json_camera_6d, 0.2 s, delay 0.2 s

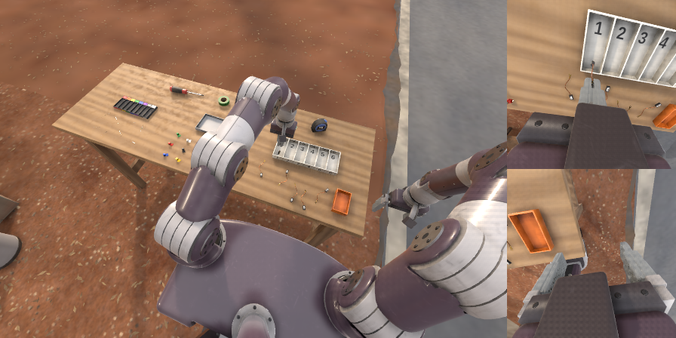R 485 153 742, 0 50 86, 93 31 -18, 94. L 118 -115 905, 0 51 86, 94 29 -17, 2. Camera 836, 0 -50 -86
{"right": {"position": [0.485, 0.153, 0.742], "rotation": [0.357, -0.806, 0.472, 0.934, 0.308, -0.180], "gripper": 0.094}, "left": {"position": [0.118, -0.115, 0.905], "rotation": [0.333, -0.808, 0.486, 0.943, 0.287, -0.168], "gripper": 0.002}}

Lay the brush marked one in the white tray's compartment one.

{"right": {"position": [0.485, 0.153, 0.742], "rotation": [0.357, -0.807, 0.471, 0.934, 0.308, -0.181], "gripper": 0.094}, "left": {"position": [0.127, -0.125, 0.942], "rotation": [0.332, -0.836, 0.437, 0.943, 0.287, -0.168], "gripper": 0.004}}
